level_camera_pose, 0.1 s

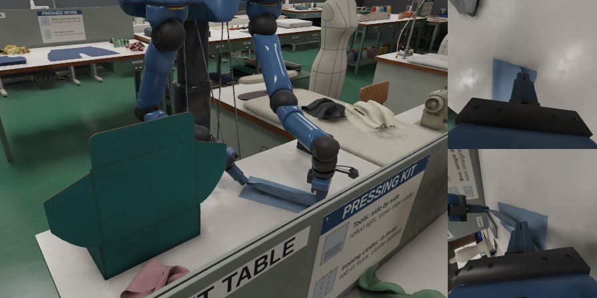R 88 660 1030, 72 62 -32, -62 78 13, 2. L 341 660 928, 15 96 23, -40 27 -87, 2. Base. Camera 724, 1 46 89, 100 -3 0
R522665507572562468438578513002 L585665482515596523460527413002 B500500500

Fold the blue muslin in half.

R522665507572562468439578513000 L585665482515596524460528413000
